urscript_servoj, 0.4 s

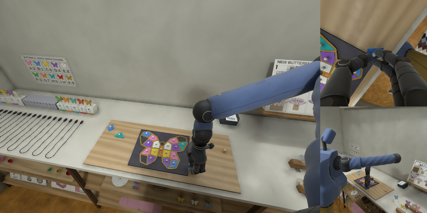R joints 98 58 -123 138 -69 -17 -14, 465 -311 74, 1 0 -100, -100 2 -1, 2, tips 0 -14 176, 15 12 178, -15 9 177. Torso joints 780. Head -17 38. Camera 136 -34 788, 75 -23 -62, -29 -96 0
servoj([1.7146, 1.0167, -2.1524, 2.4050, -1.1989, -0.2887, -0.2414])
rq_move(252)
set_thumb([0.000, -0.014, 0.176])
set_index([0.015, 0.012, 0.178])
set_middle([-0.015, 0.009, 0.177])
set_torso([0.780])
set_head([-0.2976, 0.6684])

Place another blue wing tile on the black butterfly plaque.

servoj([1.6995, 0.8051, -2.0928, 2.3179, -1.1929, -0.2248, 0.0336])
rq_move(255)
set_thumb([0.000, -0.012, 0.175])
set_index([0.015, 0.010, 0.177])
set_middle([-0.015, 0.010, 0.178])
set_torso([0.779])
set_head([-0.2966, 0.6684])
